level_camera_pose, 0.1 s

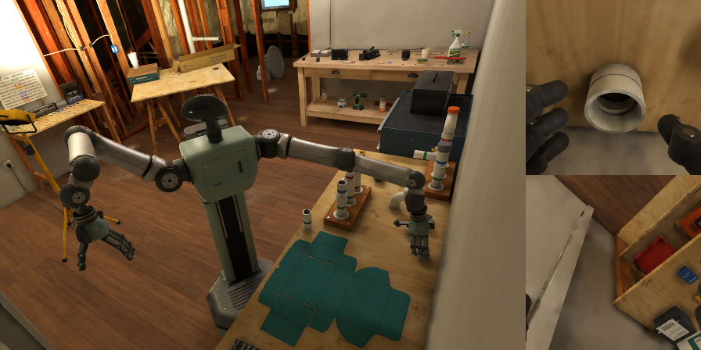R -588 701 671, 5 99 -15, 96 -1 28, 126, tips 0 -75 145, 23 74 147, 0 74 147, -23 74 147. L 542 1043 913, 21 97 -14, 52 1 85, 69, tips 0 44 145, 23 -43 146, 0 -43 146, -23 -43 146. Base. Camera 1102, -7 55 83, 99 13 0
R353675418505599485596499528126t500500500i500500500m500500500r500500500 L635761478521597486552501585069t500500500i500500500m500500500r500500500 B500500500

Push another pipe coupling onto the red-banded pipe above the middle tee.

L636767478522597487551500586060t500492500i500504500m500504500r500504500
